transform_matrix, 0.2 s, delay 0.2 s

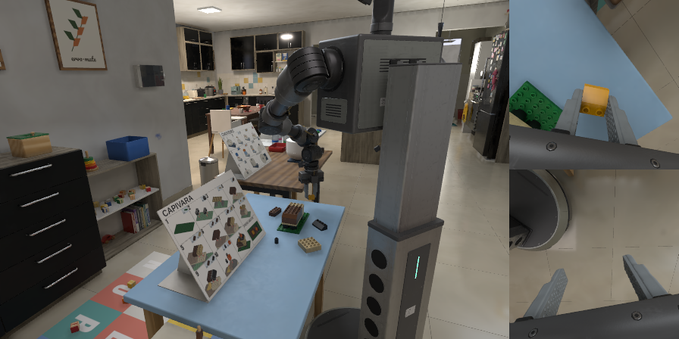R 241 -381 141, 0 0 -100, 78 -63 0, 74. L 401 -15 66, 1 -1 -100, -25 -97 0, 30. Base. Camera -670 797 619, 86 -41 -30, -44 -90 -3
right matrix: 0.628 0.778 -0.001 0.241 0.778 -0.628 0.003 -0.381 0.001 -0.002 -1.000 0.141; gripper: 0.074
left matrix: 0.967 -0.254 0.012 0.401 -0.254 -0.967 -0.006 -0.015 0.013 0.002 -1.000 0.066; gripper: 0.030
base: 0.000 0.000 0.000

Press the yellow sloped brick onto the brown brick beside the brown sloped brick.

right matrix: 0.628 0.778 0.000 0.241 0.778 -0.628 0.001 -0.380 0.001 -0.001 -1.000 0.142
left matrix: 0.965 0.261 0.005 0.379 0.261 -0.965 0.001 0.022 0.006 0.000 -1.000 0.123; gripper: 0.000
